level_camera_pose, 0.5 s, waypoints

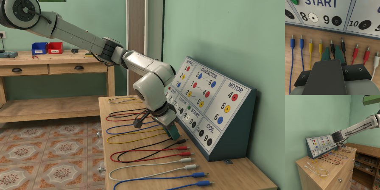R 114 429 792, 43 86 27, 52 0 -85, 20. Base. Camera 451, 0 33 94, 100 -1 0
R529607448543586527552500415020 B500500500

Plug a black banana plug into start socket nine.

R529608448543586526552500415000
